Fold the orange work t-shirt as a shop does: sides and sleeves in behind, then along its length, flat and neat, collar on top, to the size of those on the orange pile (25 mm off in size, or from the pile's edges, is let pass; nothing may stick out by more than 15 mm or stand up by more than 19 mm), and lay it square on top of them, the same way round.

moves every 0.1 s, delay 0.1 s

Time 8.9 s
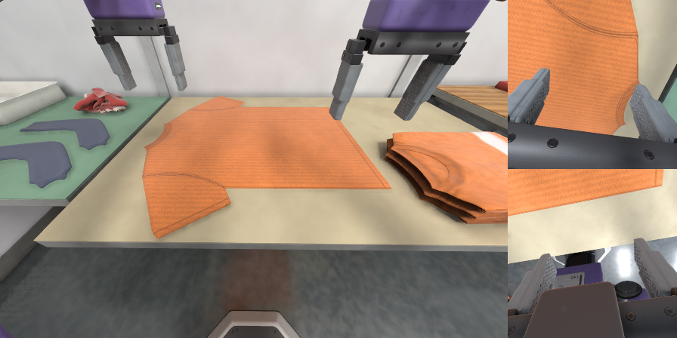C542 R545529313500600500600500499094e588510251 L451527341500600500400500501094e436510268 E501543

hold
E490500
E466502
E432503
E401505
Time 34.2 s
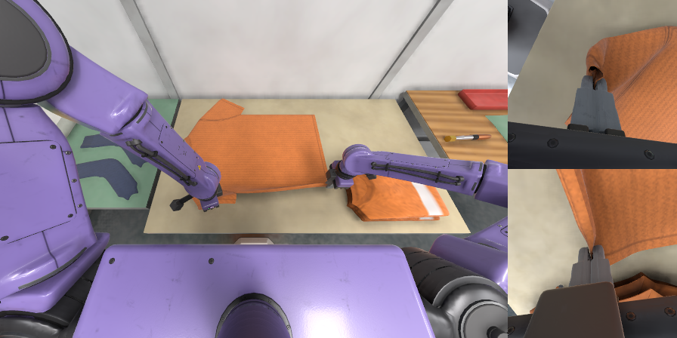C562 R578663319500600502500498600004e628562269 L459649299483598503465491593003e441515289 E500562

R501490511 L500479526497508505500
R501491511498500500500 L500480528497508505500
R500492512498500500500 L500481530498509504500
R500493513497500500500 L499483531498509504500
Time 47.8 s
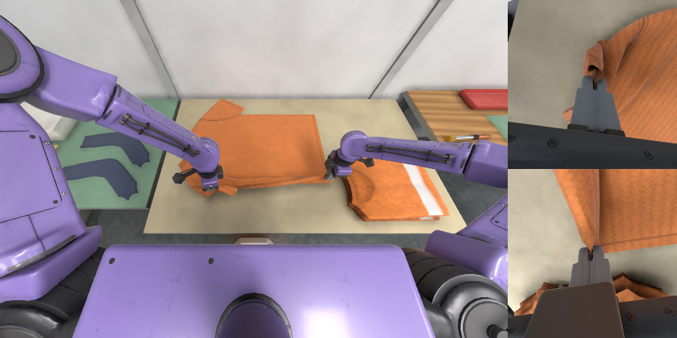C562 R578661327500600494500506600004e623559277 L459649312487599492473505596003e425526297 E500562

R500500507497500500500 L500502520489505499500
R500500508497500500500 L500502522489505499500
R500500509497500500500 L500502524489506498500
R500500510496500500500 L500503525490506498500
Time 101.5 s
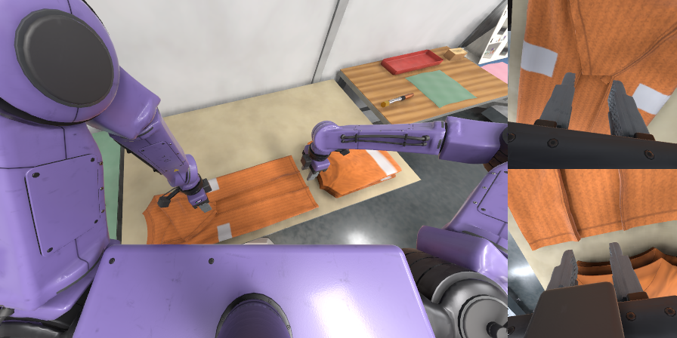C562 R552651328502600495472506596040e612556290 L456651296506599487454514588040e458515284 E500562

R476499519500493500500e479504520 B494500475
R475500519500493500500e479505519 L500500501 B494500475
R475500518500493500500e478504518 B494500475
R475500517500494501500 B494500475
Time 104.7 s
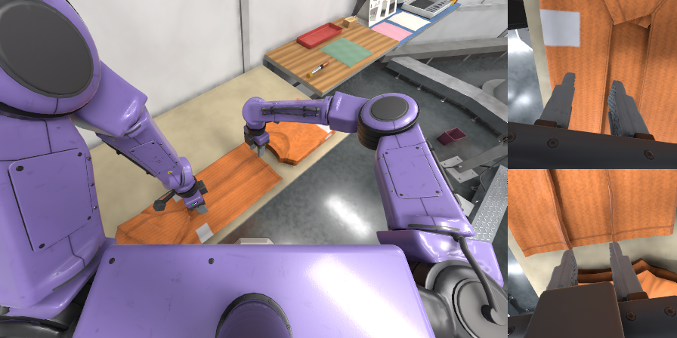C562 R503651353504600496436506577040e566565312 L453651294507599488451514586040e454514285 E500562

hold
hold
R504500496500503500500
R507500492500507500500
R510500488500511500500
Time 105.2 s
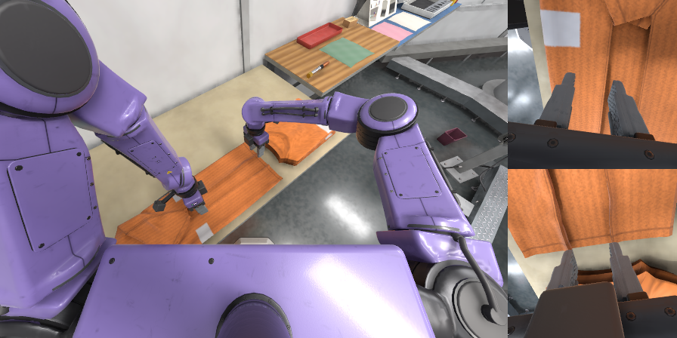C562 R503651352504600496438506578040e567564312 L453651294507599488451514586040e454514285 E500562

R512501486500513500500
R513501485500514500500
R514501485499515500500
R514502485499517500500
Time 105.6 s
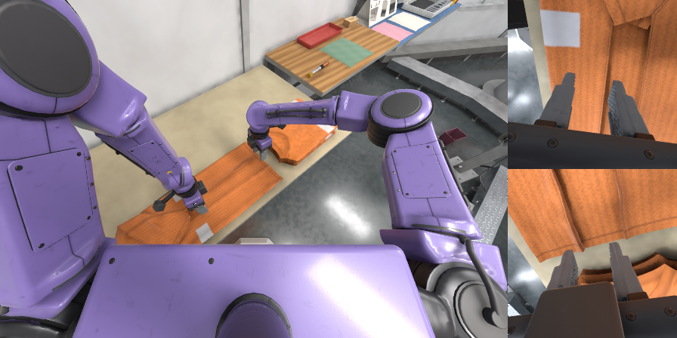C562 R507651348503600496450505586040e572561311 L453651294507599488451514586040e454514285 E500562

R515502486499518500500e517494496
R515503486500519500500
R515504487500520500500
R514504487500520500500
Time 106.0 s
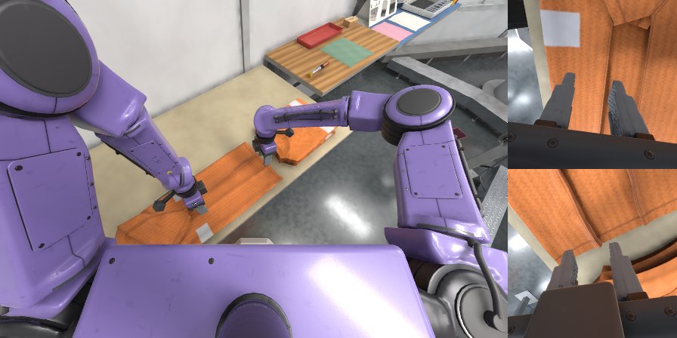C562 R512652343502600495469505595040e577558310 L453651294507599488451514586040e454514285 E500562

R514505488499521500500
R512506489499521500500
R512507490499522500500
R511508491499522500500e509498497
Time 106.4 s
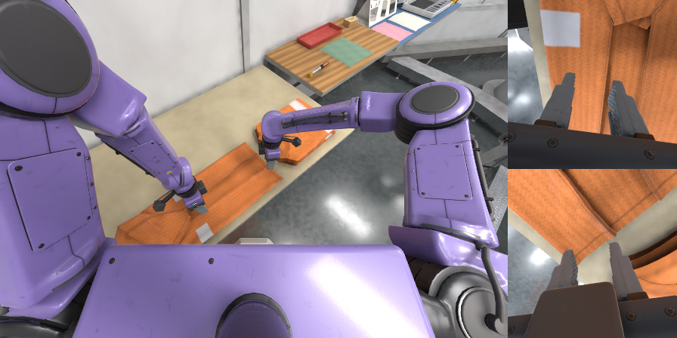C562 R517654339500600494493506600040e581555309 L453651294507599488451514586040e454514285 E500562

R511508493500522500500e509499497
R510509494500522500500
R509510495500522500500
R507511495499522500500
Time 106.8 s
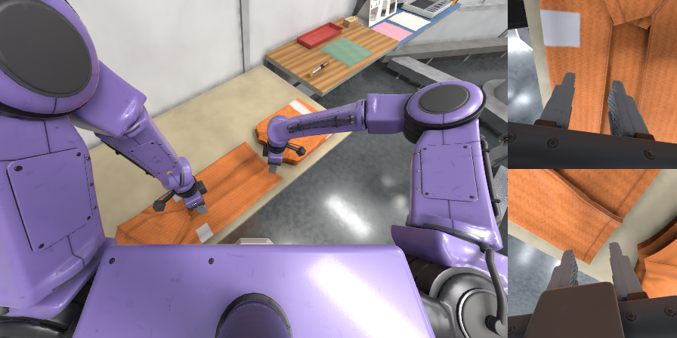C562 R520657336499600494519506598040e583555308 L453651294507599488451514586040e454514285 E500562

R507511496499522500500
R506512497500521500500
R505512498500520500500e502502500
R504513498500519500500
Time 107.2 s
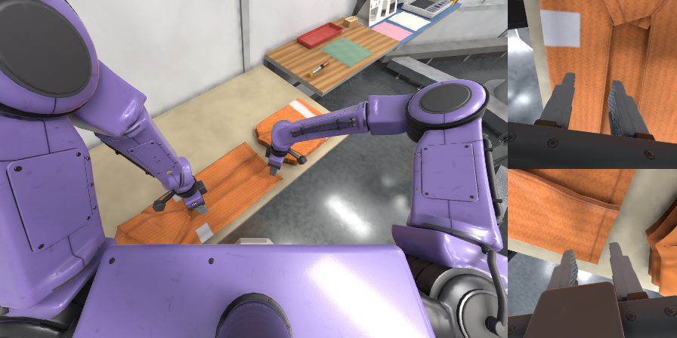C562 R523661335497600494543506590040e583555308 L453651294507599488451514586040e454514285 E500562

R503513499500519500500
R502513499500518500500
R502513500500517500500
R501512500500516500500
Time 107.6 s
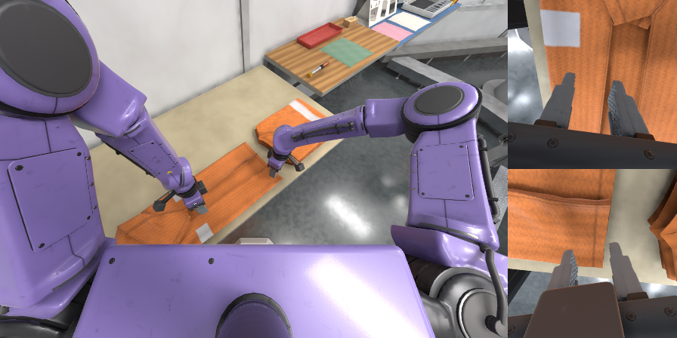C562 R523665335496600495561507579040e582556308 L453651294507599488451514586040e454514285 E500562

R501512500500515500500
R501511500500513500500
R500510500500511500500
R500506500500507500500
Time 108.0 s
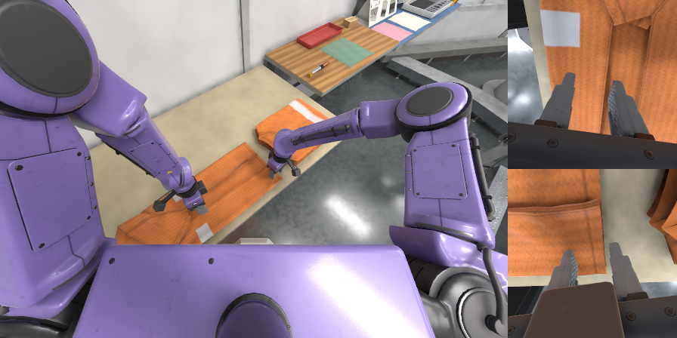C562 R524669335495600495574507567040e580557309 L453651294507599488451514586040e454514285 E500562

hold
hold
hold
hold
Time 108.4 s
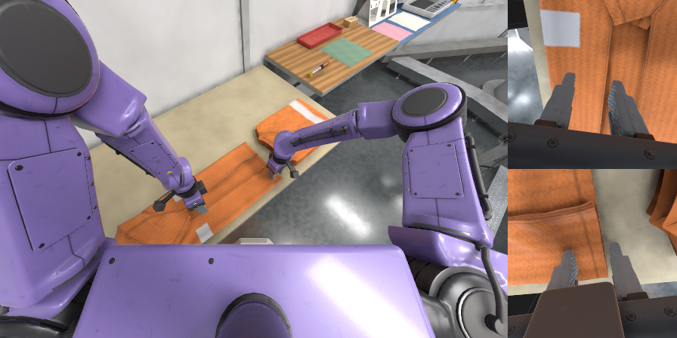C562 R524670335495600496577507564040e580557309 L453651294507599488451514586040e454514285 E500562

L501501503501501500500
L505502510503504499500
L511505522507508498500e499504505
L518507535511513497500e499507508
L526509548515517497500
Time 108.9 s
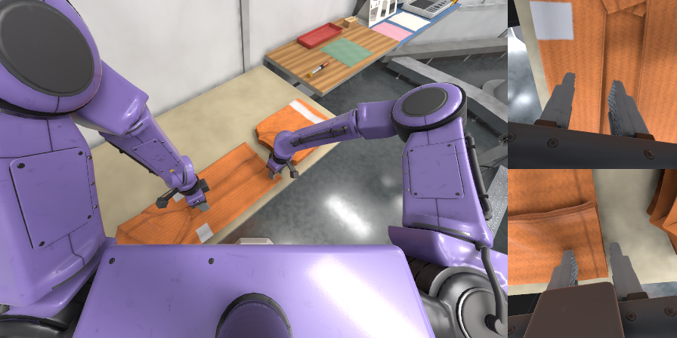C562 R524670335495600496577507564040e580557309 L456652300508599494458509590040e454515287 E500562

L532508559518521498500
L539507569522524499500
L544505577525526501500e493518520
L548502581526526503500e492522522
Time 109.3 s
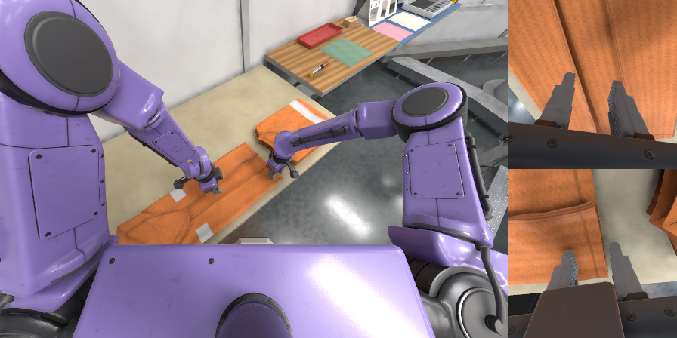C562 R524670335495600496577507564040e580557309 L468655321510598514483488598040e453520292 E500562

L548498582526526506500e491525523
L546493581524524510500e488527524
L541490578521522514500e486530525
L535488571516519517500e485533525
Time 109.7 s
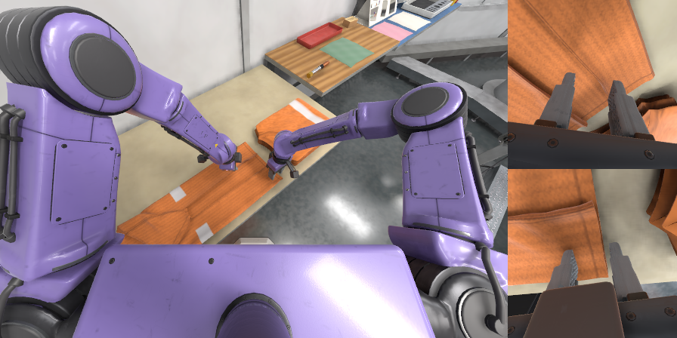C562 R524670335495600496577507564040e580557309 L483654348509592538513461591040e451529299 E500562

L527488562510517519500e487535523
L519490552504515520500e490535520
L512492540497515520500e493536518
L506495529490515518500
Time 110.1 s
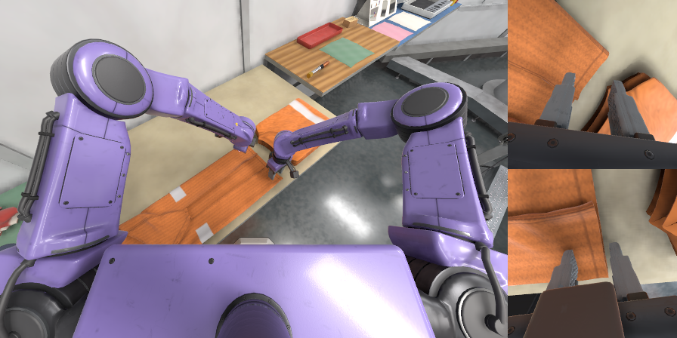C562 R524670335495600496577507564040e580557309 L491651367496590544539461583040e448541307 E500562

L501498519484515515500
L498501511480515512500
L497502504478516508500
L496503499477517504500
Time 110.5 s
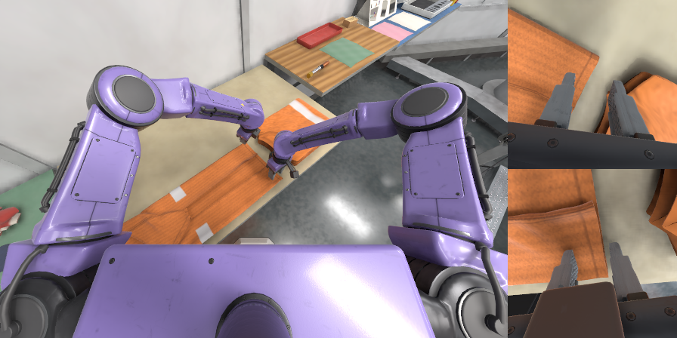C562 R524670335495600496577507564040e580557309 L491651372487596526558486580040e446552311 E500562

L496502496478517500500
L497502494480515497500
L497502494483513496500
L498501495486511496500
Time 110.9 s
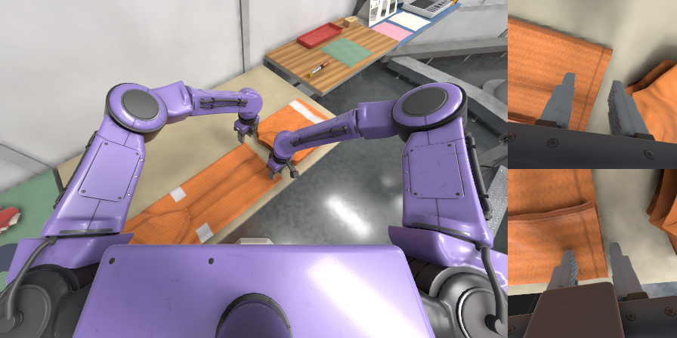C562 R524670335495600496577507564040e580557309 L490651370491600504572503570040e443561312 E500562

L498501496490508496500e501508501
L499500498494505497500e500504500
hold
hold
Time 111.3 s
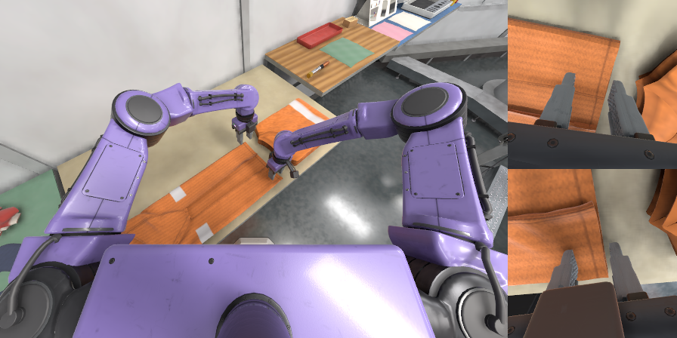C562 R524670335495600496577507564040e580557309 L489651369495600496577507563040e443563313 E500562

hold
L501504501
L503509503
L505515504
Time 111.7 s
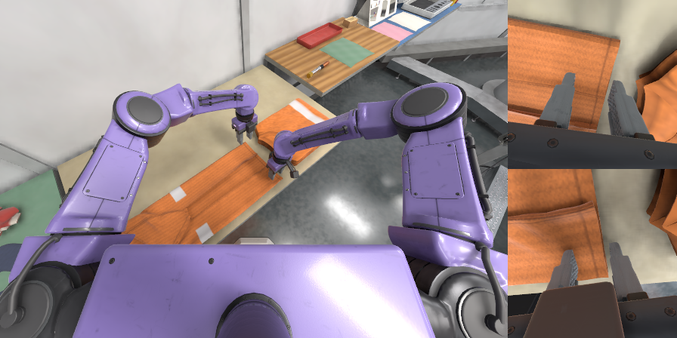C562 R524670335495600496577507564040e580557309 L490653370495600495577507563040e444564313 E500562

L505518505
L505521505
L505522505
L505523504
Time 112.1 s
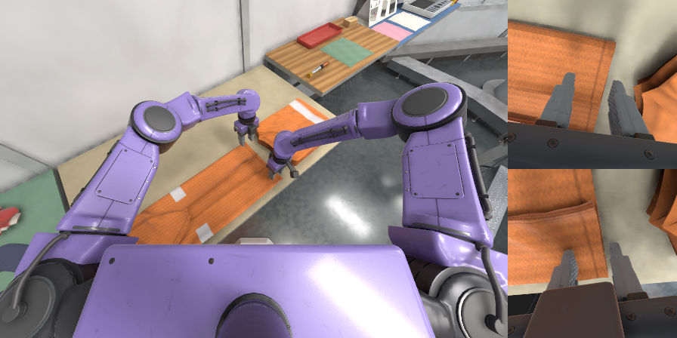C562 R524670335495600496577507564040e580557309 L491659371495600495577507563040e448571312 E500562

L504523504
L503523503
L503521503
L502518502
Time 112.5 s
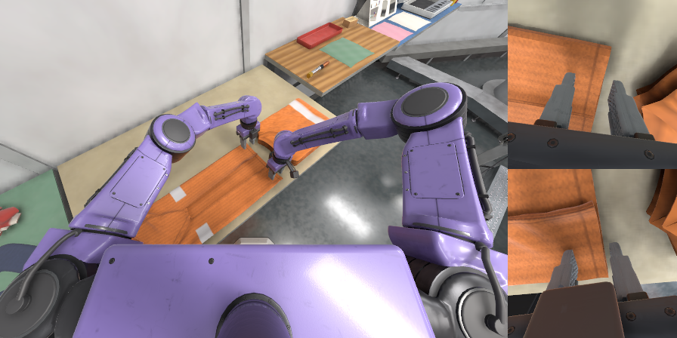C562 R524670335495600496577507564040e580557309 L493667372495600495577507563040e453579311 E500562

L501515501
R500503500 L500512501
R500505501e501507501 L500509500
R500507501 L501507500
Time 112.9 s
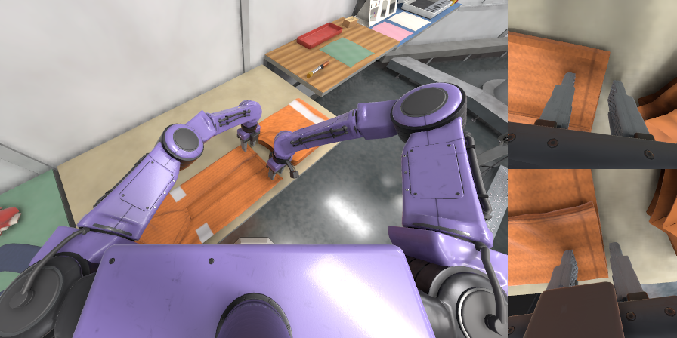C562 R524671335495600496577507564040e580558309 L493671373495600495577507563040e456583310 E500562

R500507501 L500506500
R500507501 L500506500
R500506500 L500506500
R500505500
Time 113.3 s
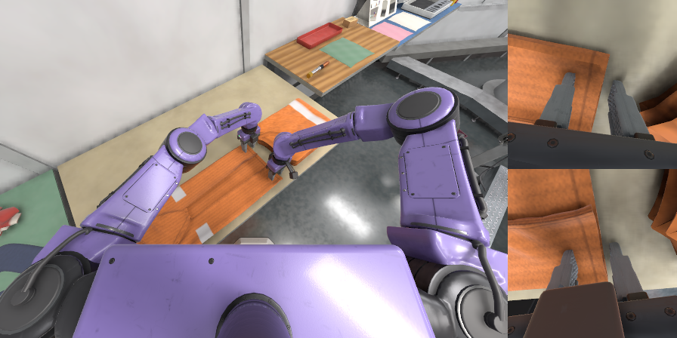C562 R524673335495600496577507564040e579560310 L493673373495600495577507563040e457585309 E500562

R500503500500500500495 L500503500500500500495
R499503500 L499503499
R499503499500500500495 L499503499500500500495
R498503499 L498503498
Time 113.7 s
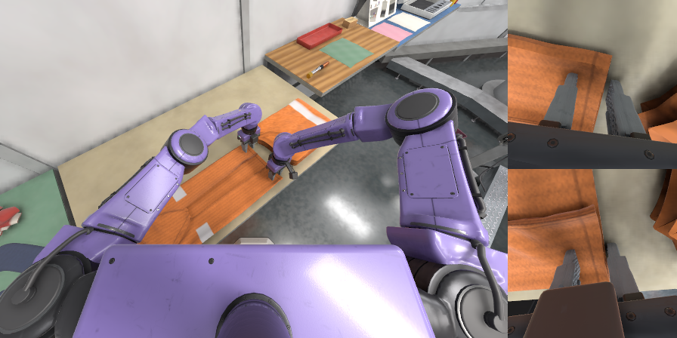C561 R523673335494600496577507564031e579560310 L493673373494600496577507563031e457585309 E500562

R498503498500500500495 L498503498500500500495
R497503498 L497503498
R497503498500500499495 L497504498500500500496
R497503497 L497503498
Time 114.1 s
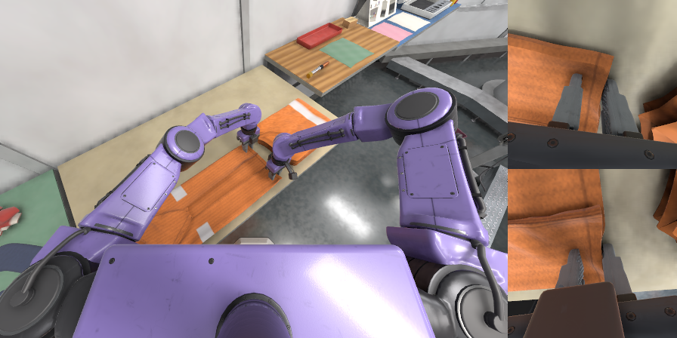C561 R522673335494600496577507563021e579560310 L492673372494600496577507563022e455583310 E500562

R498503498500500500495 L497504498500500500495
R497503497 L496504498
R498504498500500500496 L496504498500500499495
R497504497 L496504498
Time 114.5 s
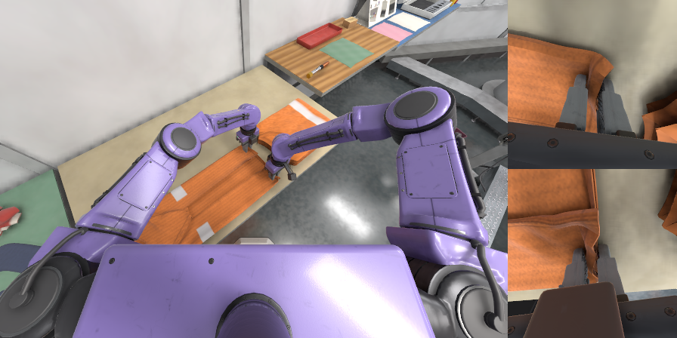C561 R522673334494600496577507564013e578559310 L491673372494600496577507563012e453582311 E500562

R497504497499500499496 L496504498500500500497
R497504497 L496504498
R497504498 L497504498500500500495
R498504498 L497504498
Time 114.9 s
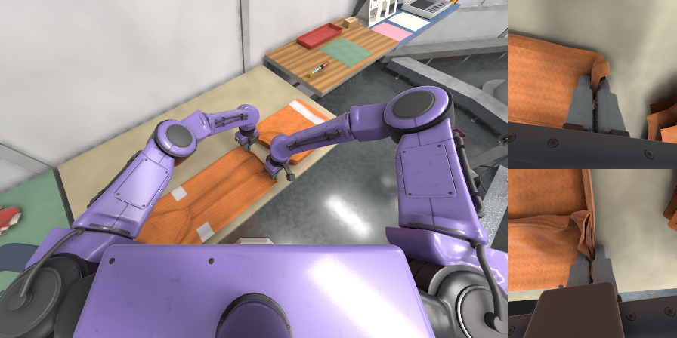C561 R521673334495600496577507563008e577559311 L490673371494600497577507563004e451580312 E500562

R498504498500500500500
hold
hold
hold
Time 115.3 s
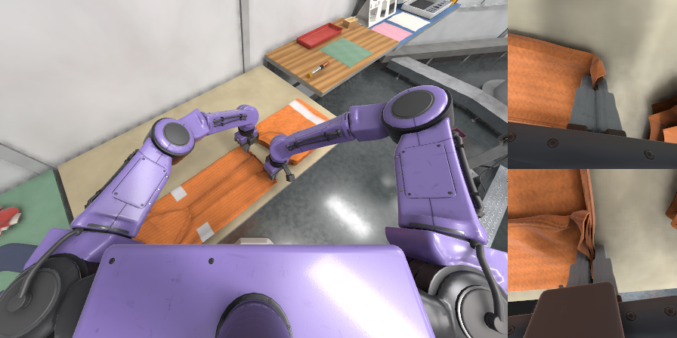C561 R520673333495600496577506563008e577559311 L490673371495600497577506563004e450579312 E500562

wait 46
R499501499 L498502499
R498499498 L497499498
R497496497 L496496498
R496493496500500500495 L496493497
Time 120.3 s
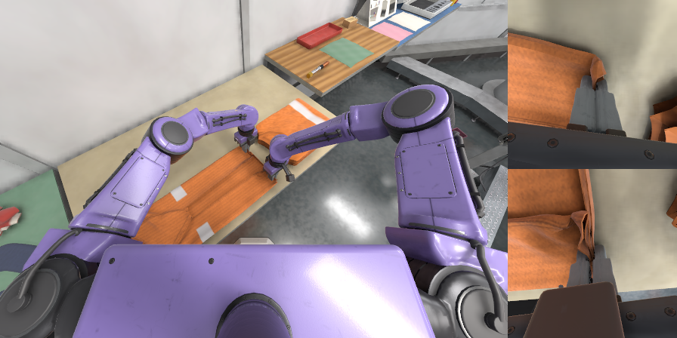C562 R520673332495600496577507563007e577558310 L489673370495600496577506563004e449578312 E500562

R495489495 L495490496
R494488494e499493499 L494487495
R493486494500500499500e498492499 L492486493500500499500e481484504
R491485493 L491485493
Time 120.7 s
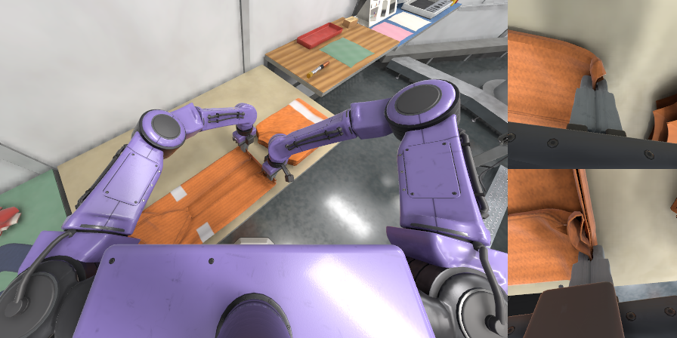C562 R518669331495600496577506563004e576555310 L487669368495600497577506563004e445573313 E500562

R490484491 L489484491
R488483490 L488483490
R486481488 L486481488500500500500
R484480487501500499500 L485480487
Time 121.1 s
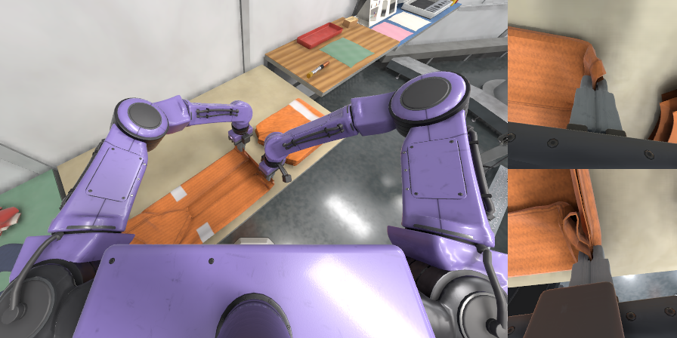C562 R514663328496600496577506563004e574551309 L484663365496600497577505563004e438565313 E500562

R483479485 L483479485
R482479484e489483496 L481478484500500499500
R480478483e490485496 L479477483
R478477482e489485496 L478476482
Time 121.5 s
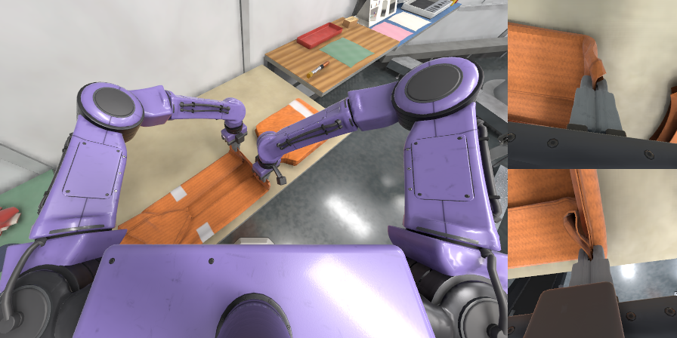C562 R508656323497600497577504564004e571545308 L478656360497600498577504564004e429556311 E500562

R477476481500500499500e486484495 L477476481500500500500
R476476480e484483494 L476476480
R476476479e483484494 L474476479500500500500
R474475478e483483493 L474475479
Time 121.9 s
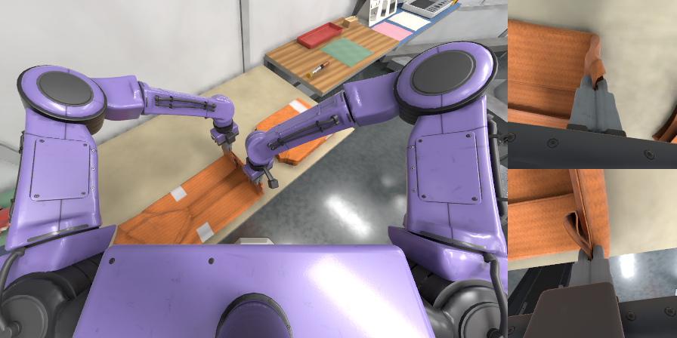C562 R500648316497600498577503564004e565539306 L470648354497600498577503564004e420547307 E500562

R474475478e482484493 L473475478500500500500
R474476478501500499500e481485492 L473476478500500500500
R474477478 L473476478
R474477478 L473477478500500499500
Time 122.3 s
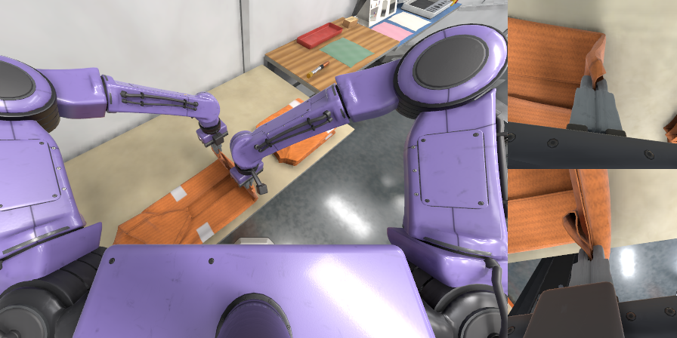C562 R492639309498600499577502563004e559534303 L461640346498600499577502564004e409539300 E500562

R474478478 L474478479
R475479479 L474479479
R476481479500500499500 L475480480500500500500
R476481480 L476481480
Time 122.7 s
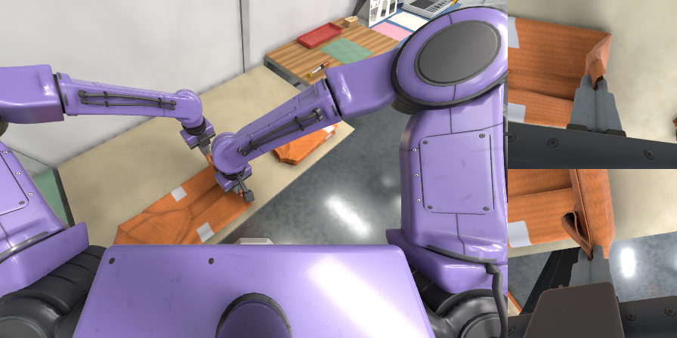C562 R483632302499600499577502564004e553529300 L452632339499600500577501564004e399534291 E500562

R477483481e483493492 L477482481
R479484482e485494493 L478483482500500500500
R480485483e486495493 L479485484e477500476
R482486484501500500500e486495493 L481487485
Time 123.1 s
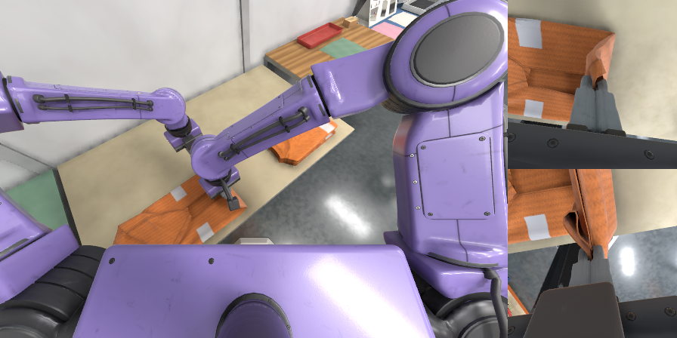C562 R476627296499600499577501564004e547527297 L445626333500600500577500563004e391533282 E500562

R483488486 L482488486
R485489487 L484489487500500500500
R486490488 L486490489
R489492490 L488492491
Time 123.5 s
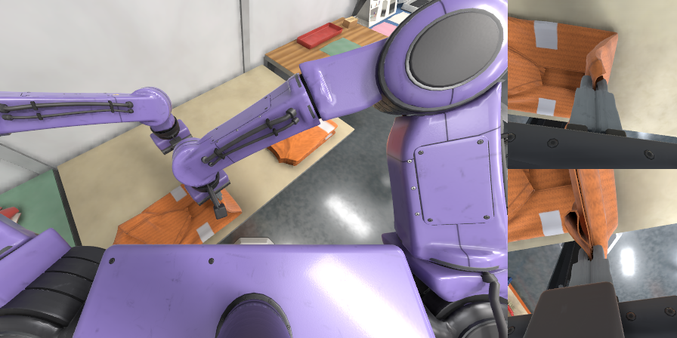C562 R470623291499600500577501563004e543525295 L439623329500600500577500564004e385533275 E500562

R492495493500500499500 L492495494
hold
L499499499
hold
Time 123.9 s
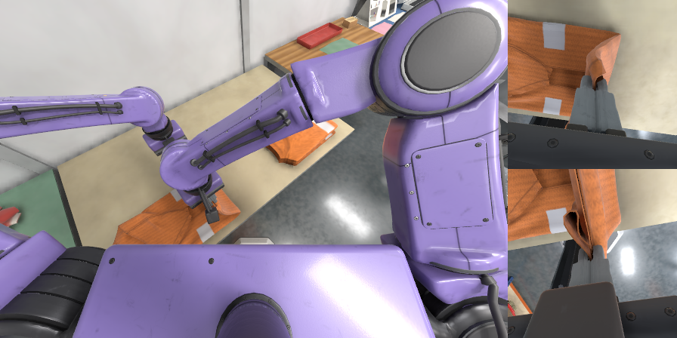C562 R468622289500600500577500563004e541525294 L437622327500600500577500563004e383534272 E500562

R501500500
hold
hold
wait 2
L501500501
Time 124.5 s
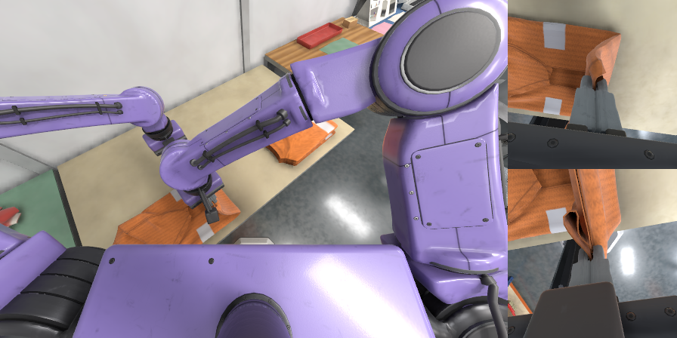C562 R468622289500600500577500563004e541525294 L437622327500600500577500564004e383534272 E500562

R501500501 B500500502
L502500501 B500500504
R502500501500501500500 L502500501 B500500506
L502499501500501500500 B500500507
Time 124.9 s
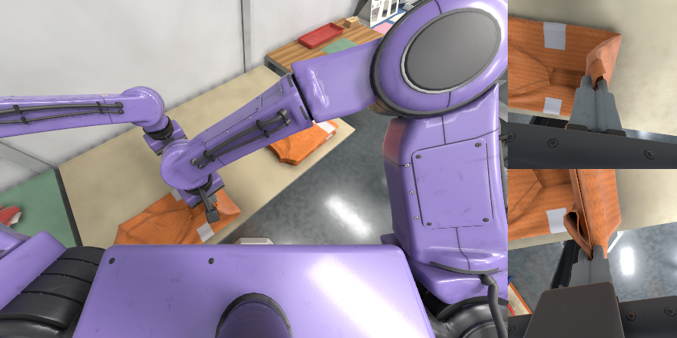C562 R468622290500600500577500563004e541525294 L438622327500600500577500563004e384533273 E500562

R503500501 L504499502 B500500508
R503500501500501500500 L505499503500502500500 B500500509
R504499502500502500500 L507500504 B500500510
R505499502500503500500 L508500504500502500500 B500500511
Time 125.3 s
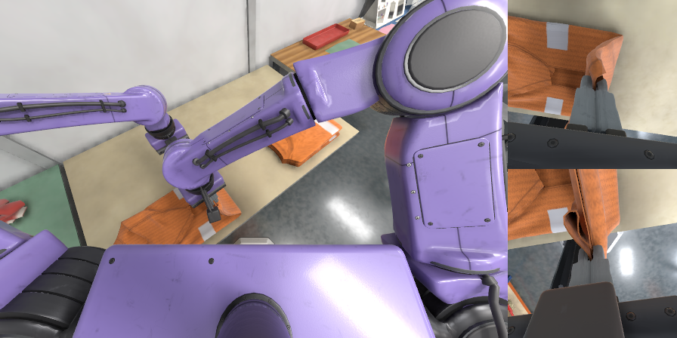C562 R469622290500600500578500562004e542525294 L439621328500600500578500562004e385533274 E500562

R506499502 L509500505500502500500 B500500513
R507500502500503500500 L510500505501503500500 B500500514
R507500503 L511500506501503500500 B500500515
R508500503500503500500 L512500506500503500500 B500500516
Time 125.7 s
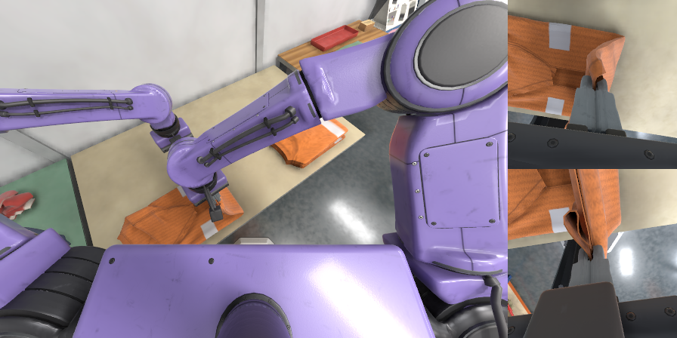C562 R471622291500600500580500560004e544524294 L443622330499600500580500560004e388532277 E500562

R509500503500503500500 L513500507500504500500 B500500517
R510500504500504500500 L515500507500504500500 B500500518
R510500504500504500500 L516500508500504500500 B500500519
R511500503500505500500e509498501 L517499508500504499500 B500500520
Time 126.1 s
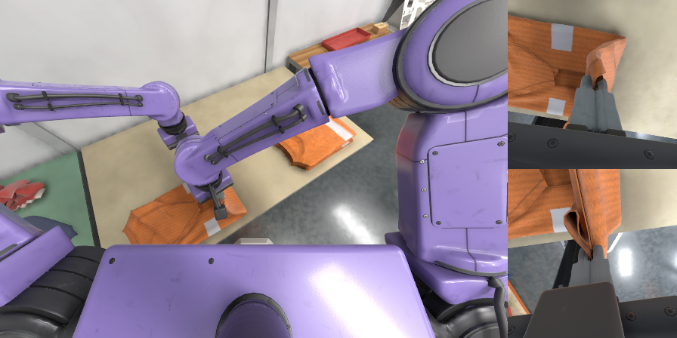C562 R474622292500600500583500556004e546523293 L447622332499600500583501556004e392531281 E500562

R511500503500505500500e510498501 L518499508500505499500 B500500521
R512500503500505500500e510498500 L519500508501505500500 B500500521
R513500503500505499500e510497499 L520500508501505500500 B500500522
R513499504500505499500 L521500508500505500500 B500500523
